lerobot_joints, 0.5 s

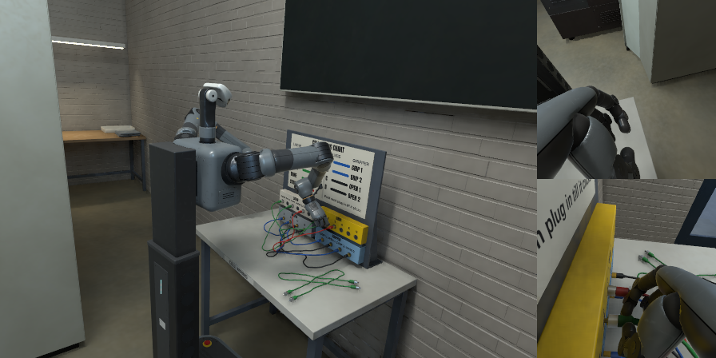R joints 92 48 -115 83 -100 79 5, 576 -249 145, 45 -8 -89, -48 -86 -16, 0, tips 15 35 108, 25 56 110, 6 45 64, -14 43 56. L joints 105 71 -126 98 -74 84 43, 451 329 223, 28 39 -88, 96 -4 29, 8, tips 17 -29 108, 25 -64 109, 6 -44 75, -13 -41 66. Torso joints 746. Base. Camera -747 -1086 807, 70 65 -27, 69 -72 6
{"right_j1.pos": 92.1, "right_j2.pos": 47.8, "right_j3.pos": -114.6, "right_j4.pos": 82.5, "right_j5.pos": -100.0, "right_j6.pos": 79.5, "right_j7.pos": 5.1, "right_grip.pos": 0, "right_thumb_x.pos": 14.7, "right_thumb_y.pos": 35.2, "right_thumb_z.pos": 107.7, "right_index_x.pos": 24.7, "right_index_y.pos": 55.9, "right_index_z.pos": 110.0, "right_middle_x.pos": 5.6, "right_middle_y.pos": 44.7, "right_middle_z.pos": 63.7, "right_ring_x.pos": -13.6, "right_ring_y.pos": 43.1, "right_ring_z.pos": 55.9, "left_j1.pos": 104.6, "left_j2.pos": 71.1, "left_j3.pos": -125.6, "left_j4.pos": 98.4, "left_j5.pos": -73.9, "left_j6.pos": 83.7, "left_j7.pos": 43.2, "left_grip.pos": 9, "left_thumb_x.pos": 17.1, "left_thumb_y.pos": -28.6, "left_thumb_z.pos": 107.6, "left_index_x.pos": 25.5, "left_index_y.pos": -63.5, "left_index_z.pos": 108.8, "left_middle_x.pos": 5.6, "left_middle_y.pos": -43.7, "left_middle_z.pos": 75.0, "left_ring_x.pos": -13.1, "left_ring_y.pos": -40.6, "left_ring_z.pos": 66.3, "t1.pos": 745.7, "forward.pos": 0.0, "left.pos": 0.0, "turn_left.pos": 0.0}

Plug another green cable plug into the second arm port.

{"right_j1.pos": 91.6, "right_j2.pos": 46.2, "right_j3.pos": -113.9, "right_j4.pos": 78.9, "right_j5.pos": -99.7, "right_j6.pos": 79.3, "right_j7.pos": 3.1, "right_grip.pos": 0, "right_thumb_x.pos": 20.2, "right_thumb_y.pos": 54.3, "right_thumb_z.pos": 96.5, "right_index_x.pos": 22.7, "right_index_y.pos": 35.7, "right_index_z.pos": 95.5, "right_middle_x.pos": 5.6, "right_middle_y.pos": 44.7, "right_middle_z.pos": 63.7, "right_ring_x.pos": -13.5, "right_ring_y.pos": 43.2, "right_ring_z.pos": 55.8, "left_j1.pos": 104.4, "left_j2.pos": 70.9, "left_j3.pos": -125.6, "left_j4.pos": 97.9, "left_j5.pos": -73.8, "left_j6.pos": 83.6, "left_j7.pos": 42.9, "left_grip.pos": 9, "left_thumb_x.pos": 16.4, "left_thumb_y.pos": -29.0, "left_thumb_z.pos": 107.4, "left_index_x.pos": 25.4, "left_index_y.pos": -63.4, "left_index_z.pos": 108.8, "left_middle_x.pos": 5.6, "left_middle_y.pos": -43.8, "left_middle_z.pos": 75.1, "left_ring_x.pos": -13.3, "left_ring_y.pos": -40.6, "left_ring_z.pos": 66.4, "t1.pos": 745.8, "forward.pos": -0.1, "left.pos": 0.0, "turn_left.pos": 0.0}
